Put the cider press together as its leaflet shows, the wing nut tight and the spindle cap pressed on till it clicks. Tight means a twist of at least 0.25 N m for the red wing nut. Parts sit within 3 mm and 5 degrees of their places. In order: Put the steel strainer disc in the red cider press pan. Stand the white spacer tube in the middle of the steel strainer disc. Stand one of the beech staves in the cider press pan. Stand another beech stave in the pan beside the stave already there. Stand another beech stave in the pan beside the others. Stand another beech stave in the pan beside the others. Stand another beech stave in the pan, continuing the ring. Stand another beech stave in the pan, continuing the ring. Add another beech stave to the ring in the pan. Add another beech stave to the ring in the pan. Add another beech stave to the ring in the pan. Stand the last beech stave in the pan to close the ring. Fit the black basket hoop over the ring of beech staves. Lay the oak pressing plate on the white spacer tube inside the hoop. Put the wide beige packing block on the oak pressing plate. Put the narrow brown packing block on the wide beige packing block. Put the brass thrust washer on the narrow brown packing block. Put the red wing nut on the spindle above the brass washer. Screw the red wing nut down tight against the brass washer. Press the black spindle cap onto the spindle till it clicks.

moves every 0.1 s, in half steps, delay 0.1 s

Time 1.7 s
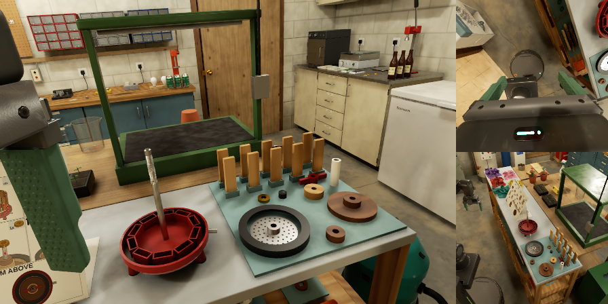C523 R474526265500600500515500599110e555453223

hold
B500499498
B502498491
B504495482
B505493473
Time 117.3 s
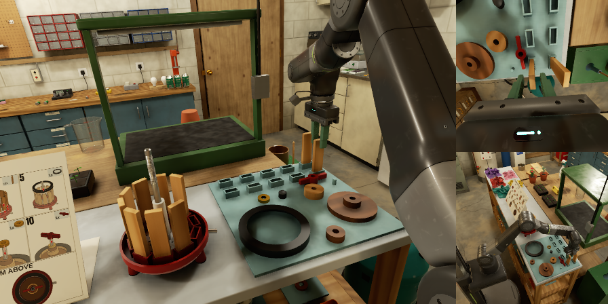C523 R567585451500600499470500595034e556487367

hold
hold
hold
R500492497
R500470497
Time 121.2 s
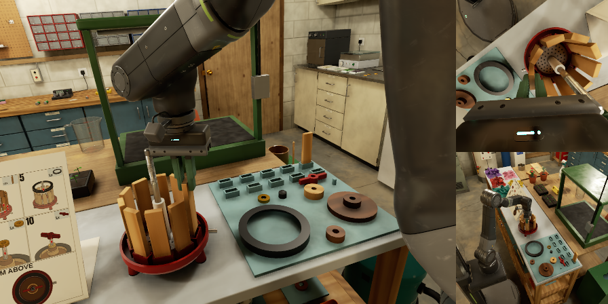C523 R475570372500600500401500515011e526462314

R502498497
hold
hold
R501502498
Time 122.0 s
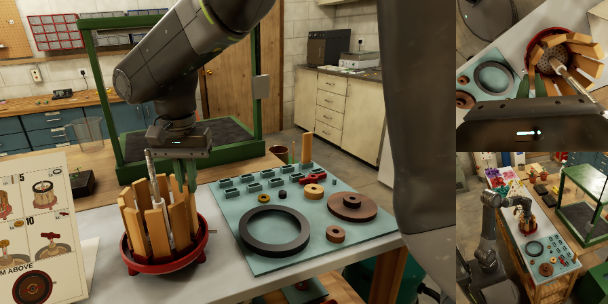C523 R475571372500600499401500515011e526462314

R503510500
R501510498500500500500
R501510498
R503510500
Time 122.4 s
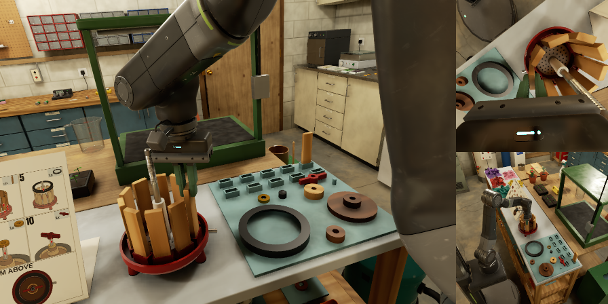C523 R475574372500600500401500515011e525462315

R503510500
R503510500
R502510497
R502508497
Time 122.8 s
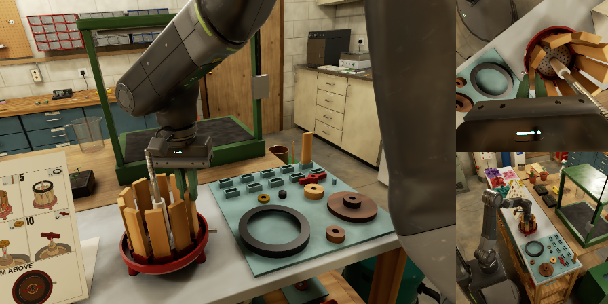C523 R475576372500600500401500515011e524463315

hold
hold
R501498498
hold
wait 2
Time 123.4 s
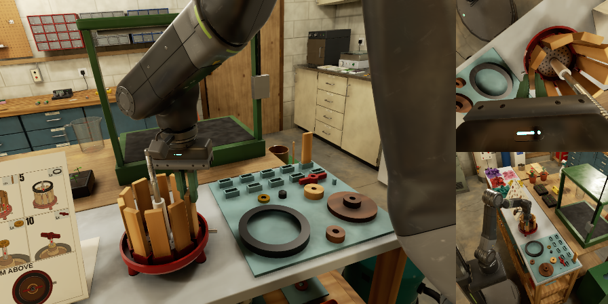C523 R475577372500600500401500515011e523463316

R503500500500500500515
hold
hold
hold
R503490500
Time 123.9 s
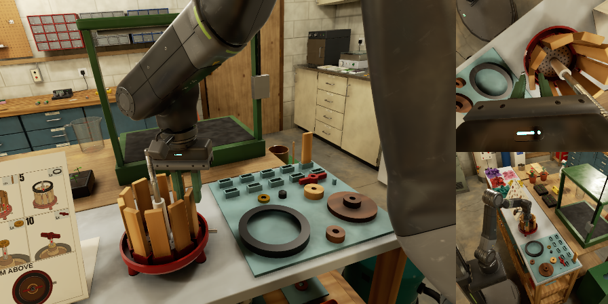C523 R475577372500600500401500515026e523463316

R504468501
R511450508500504500508
R526454525500510500500
R543470542500514500500
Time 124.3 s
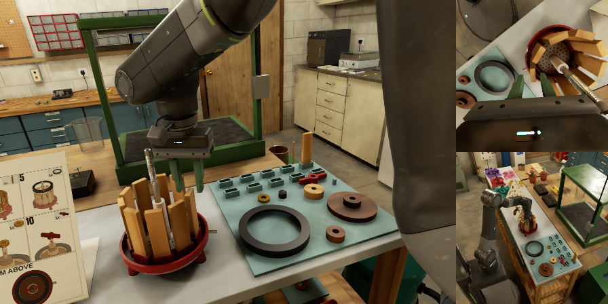C523 R476570374500600500401500517034e526462314

R560490560500520500500
R570500573500524500500
R574504578500528500500
R576506579500528500500
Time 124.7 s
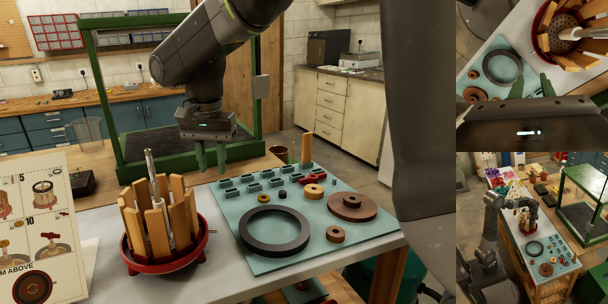C523 R489568387500600500405500532034e530462319

R576506579502528501500
R576506579503526500500
R576504579501526498500
R575504576501528498500
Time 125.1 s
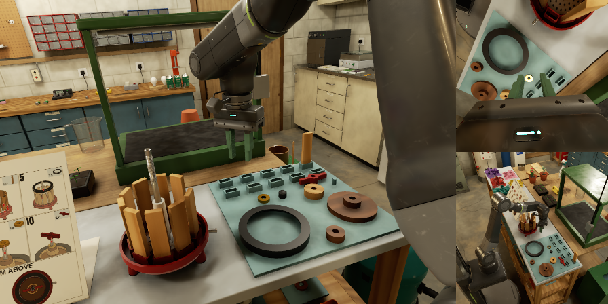C523 R505570405500600500414500551034e534464328

R575504576501528498500
R575506576500526500500
R576506579500526500500
R576504579501528498500
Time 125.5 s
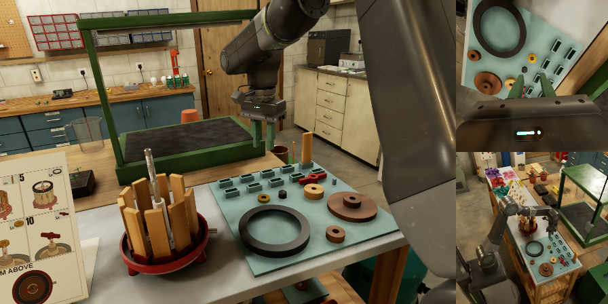C523 R522571422500600499426500568034e537469340

R574504578503528500500
R574506578502526501500
R574506578500526500500
R574506578501528498500
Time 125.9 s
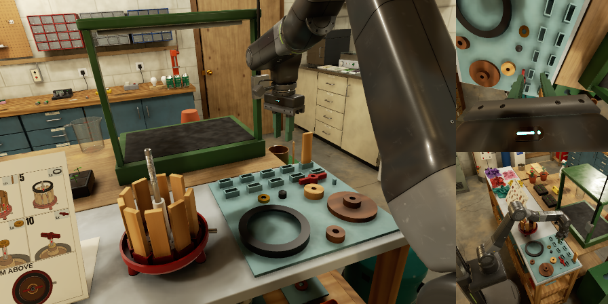C523 R538572440499600500442500581034e543476353

R574504575501528498500
R570504573500526500500
R564504565500522500500
R554504555501520498500
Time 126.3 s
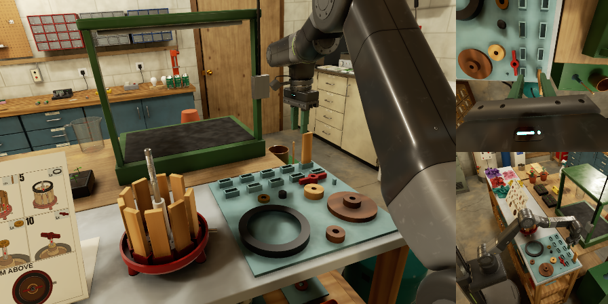C523 R553574457500600499459501591034e549488367

R542502544503516500500
R532500531503512500500
R516500515
R503498502500502500500
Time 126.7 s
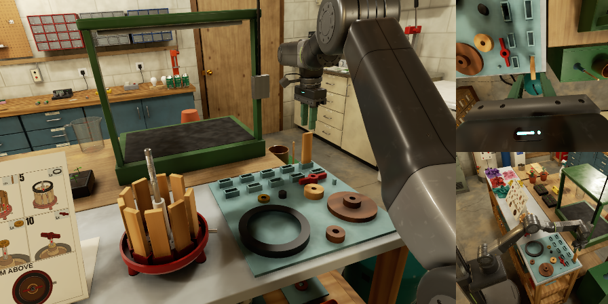C523 R562574466500600500469500595034e553497375

hold
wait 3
R497498498
R495498496
hold
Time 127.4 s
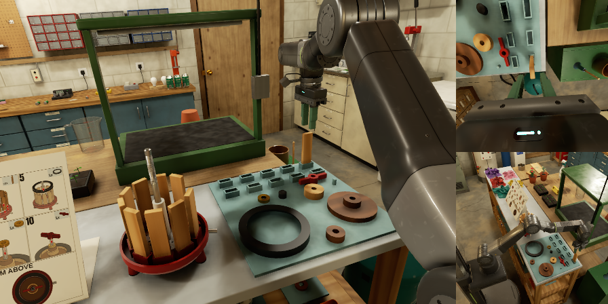C523 R562574466500600500470500595034e553498375

hold
hold
R501524498
R501548498
R501552498
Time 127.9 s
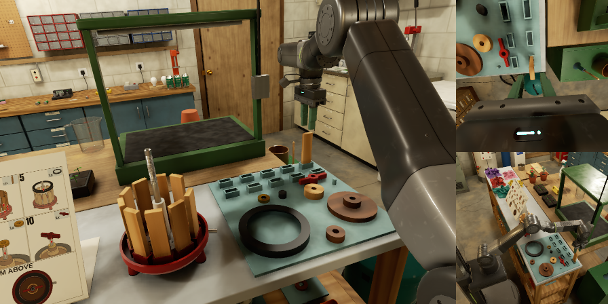C523 R562576466500600500470500595034e553498376

R500536497
R500520497
hold
hold
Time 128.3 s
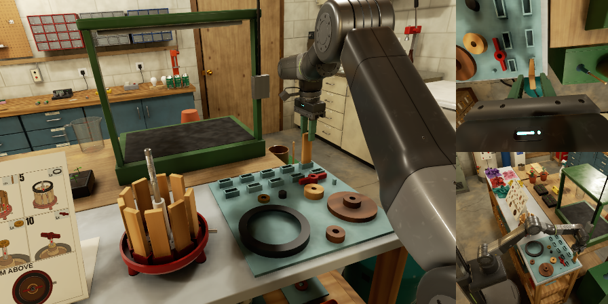C523 R562585466500600500470500595034e553500377

R500496497500500500466
hold
hold
hold
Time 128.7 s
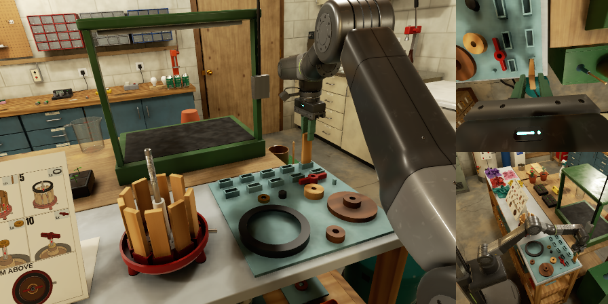C523 R562585466500600500470500595015e553500377

hold
hold
R500494497
R500470497
R498440496
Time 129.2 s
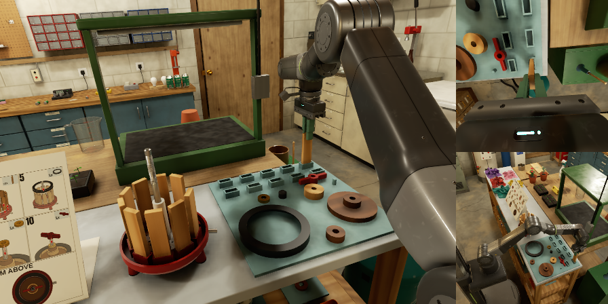C523 R562584466500600500470500595011e553500377

R491422488500504500500
R480424477500510500500
R460446457500520500500
R441472438500530500500
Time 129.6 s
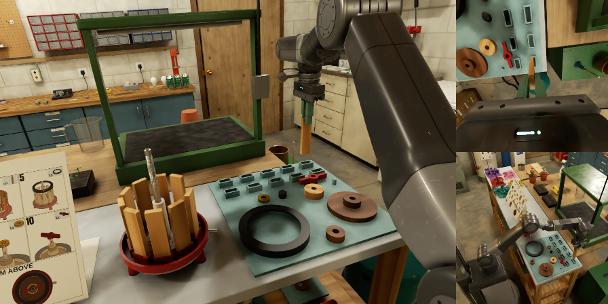C523 R559569463500600500475500597011e552494373

R430488427500536500500
R428494423500536500500
R427496420500538500500
R427496420500538500500
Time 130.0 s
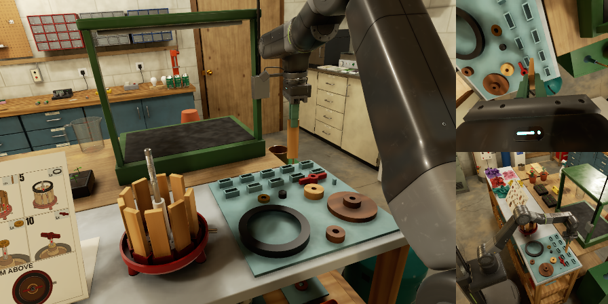C523 R544567448500600501501499600011e547482360

R426498422497538500500
R428498423497538500500
R428498423500538500500
R427496420500538500500
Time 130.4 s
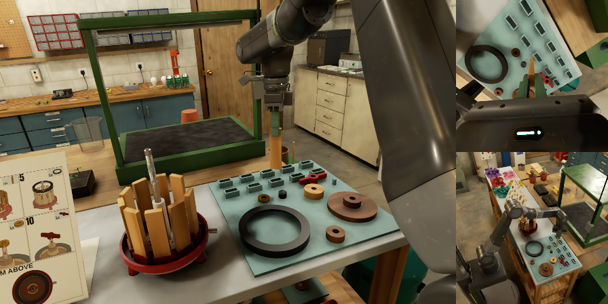C523 R528567431500600500530500595011e541473348

R429496422499538502500
R428496423499538502500
R428496423500538500500
R428496423500538500500
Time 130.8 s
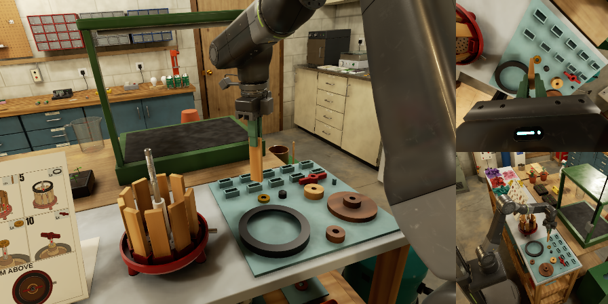C523 R512566414500600500556500583011e536467336

R429496422499538502500
R429498422499538502500
R428498423499538502500
R425500426499536502500
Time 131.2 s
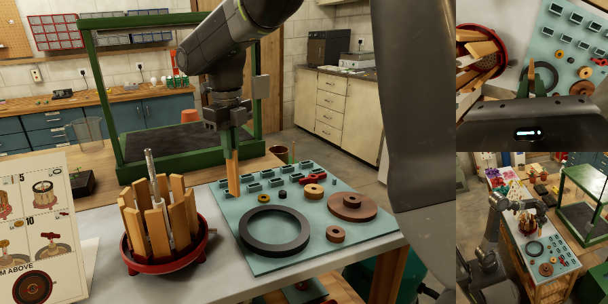C523 R496566397500600500577500563011e533463326

R424506438500528500500
R426514452500520500500
R440516470499512502500
R461514486
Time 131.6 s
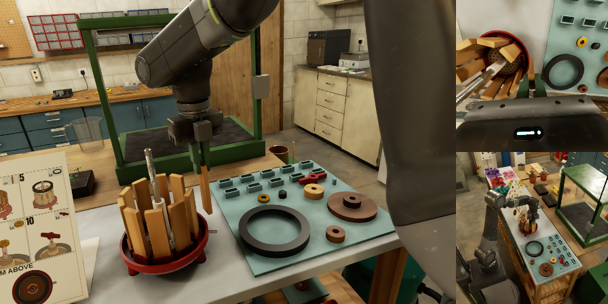C523 R479568385501600500588499547011e527463320

R482508494
hold
hold
R503496500
hold
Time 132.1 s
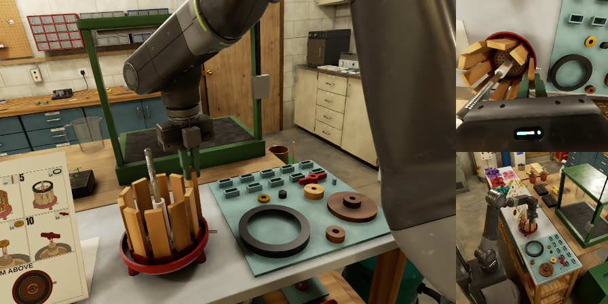C523 R475570384500600500588500547011e524465321

R498498496
R494498495
R492498494
R492498494
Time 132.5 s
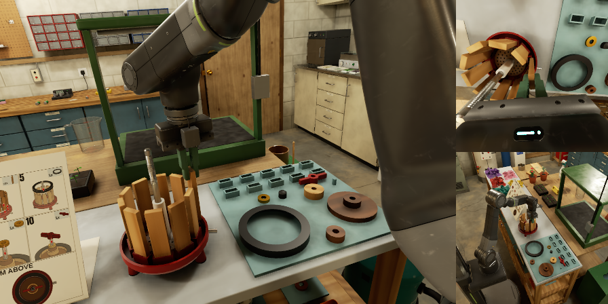C523 R475570384500600500588500547011e523465320

R492500494
R498504496
R501508498
R503510500
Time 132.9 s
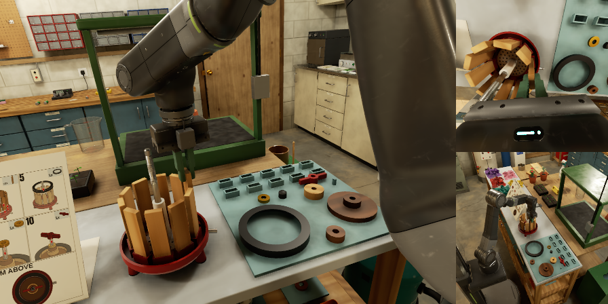C523 R473571383500600500588500547011e522465320

R503510500
R504510498
R504510498
R502510497
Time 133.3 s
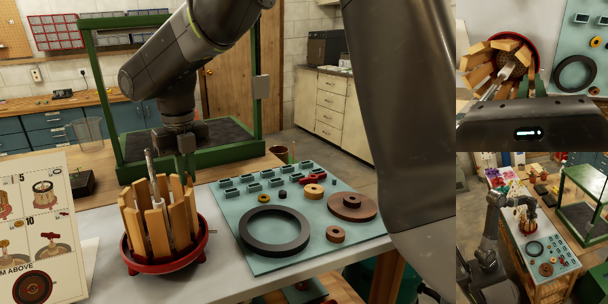C523 R473573383500600500588500547011e521466321

R501510498
R501510498
R503510500
R504508498
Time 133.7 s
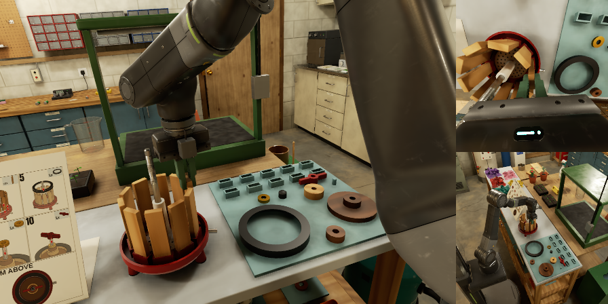C523 R473576383500600500588500547011e520466322

R504506498
R501502498
R501498498
hold
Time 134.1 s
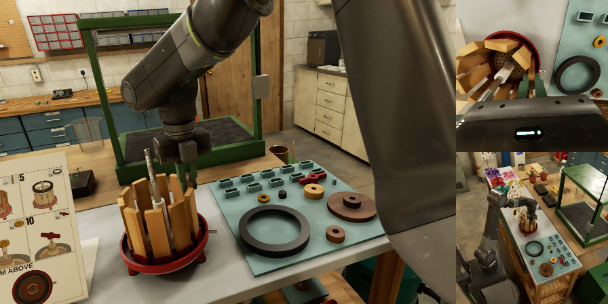C523 R473577383500600500588500547011e520467322

hold
hold
hold
hold
R503498500500500500515
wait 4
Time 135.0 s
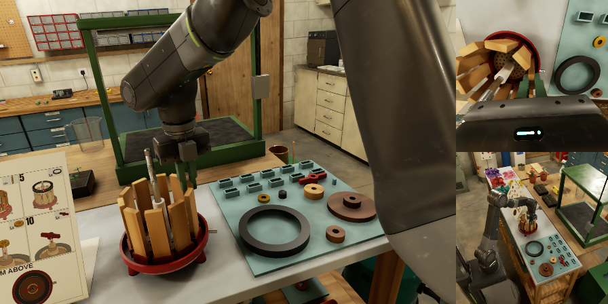C523 R473577383500600500588500547011e520467322

hold
R501490498
R504468498
R513454500502500501517
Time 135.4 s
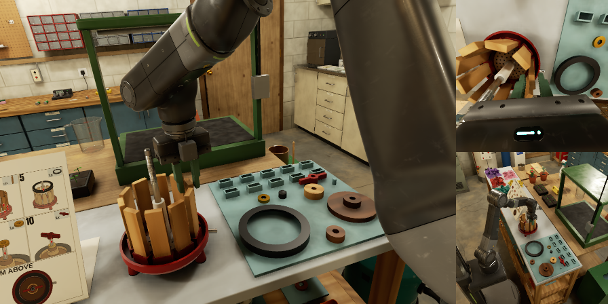C523 R473576383500600500588500547026e520467322

R531466506500496500500
R552494511500492500500
R574524518500488500500
R592544521500486500500
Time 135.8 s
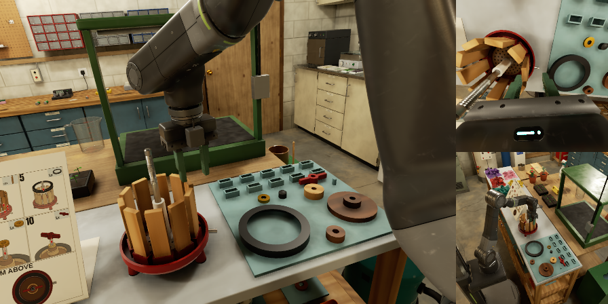C523 R479571385500600500587500549043e525464320

R599554522500484500500
R598554523501484498500
R598554523501484498500
R598554523500484500500
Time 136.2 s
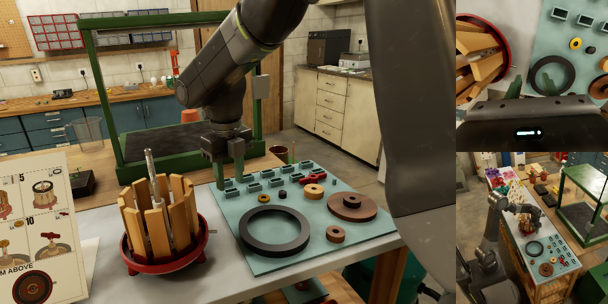C523 R499581390500600500581500559043e530464325

R598554523500484500500
R596552522501484498500
R590548520501486498500
R578542519501488498500
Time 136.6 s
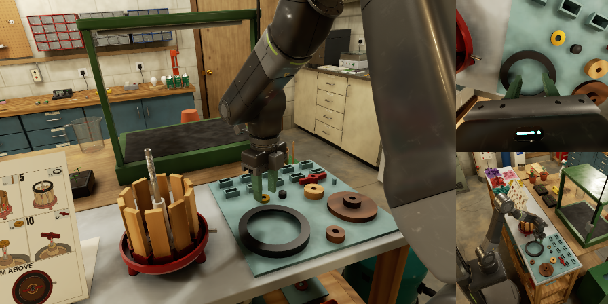C523 R520593395500600500573501568043e535467334

R559532514501490498500
R540520507500494500500
R519508502
R506502499501498498500
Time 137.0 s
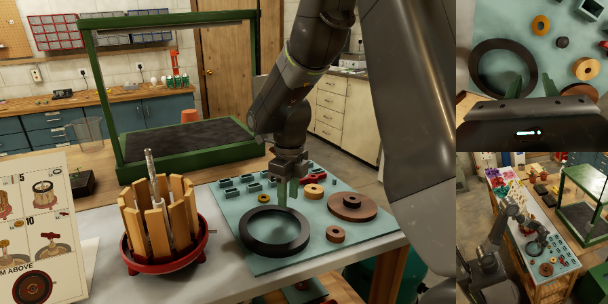C523 R533601399500600500568501574043e539469341

hold
hold
R500520497
R501542498
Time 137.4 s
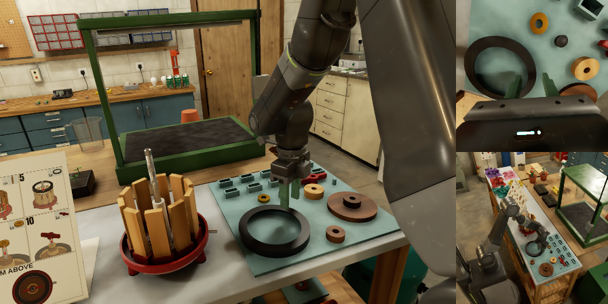C523 R534601399500600500567500574043e539470342

R501546498
R501536498500500500460
R500518497500500500460
R501504498502500501460
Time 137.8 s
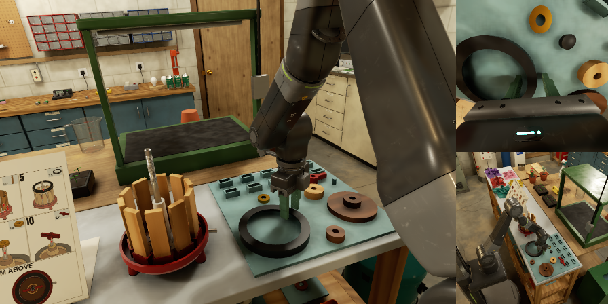C523 R534610399500600500567500574043e536474348

hold
R501498498500502500472
hold
R500494497
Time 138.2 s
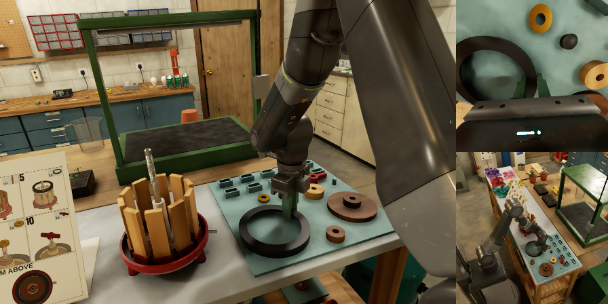C523 R534611399500600500568500574020e536474348

R500468497500498500500
R497436498500496500500
R480402497499490502500
R461380498498484503500
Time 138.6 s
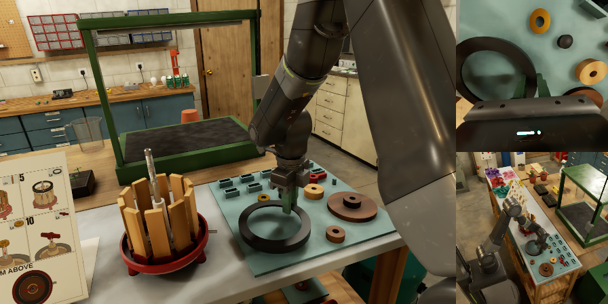C523 R533605399501600501567499575020e538471344

R441376498498476503500
R426382499498470503500
R420384500496466502500
R420382500496466502500
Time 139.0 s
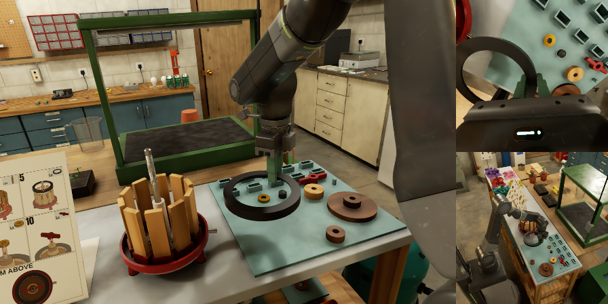C523 R522580398500600500553500585020e540463329

R418382499498466503500
R417386498498466503500
R406396495499470502500
R396412492499476502500
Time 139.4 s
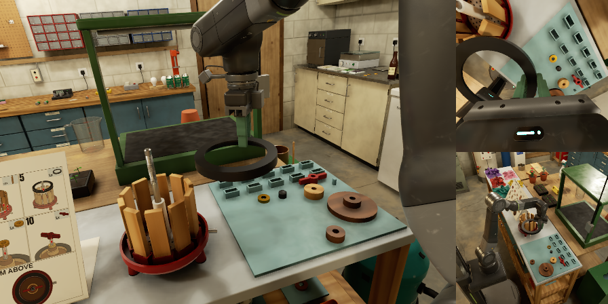C523 R504555399500600499529501596020e538460321

R382438487497482500500
R373462482496488502500
R374490481
R390514480
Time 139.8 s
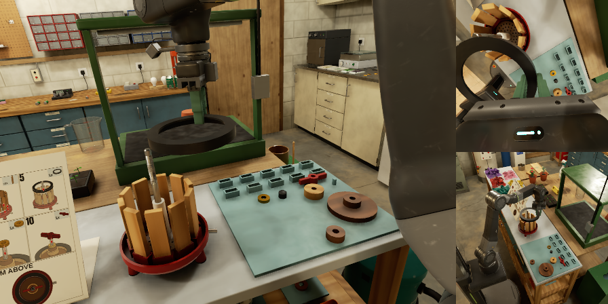C523 R479542396500600498515502599020e528463322

R421548486499500502500
R453576490
R481590496
R497588498
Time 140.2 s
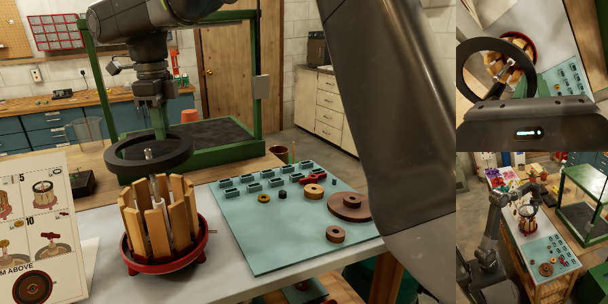C523 R460552394500600499515501599020e517469325

R504570498
R505546496
R505520496
hold
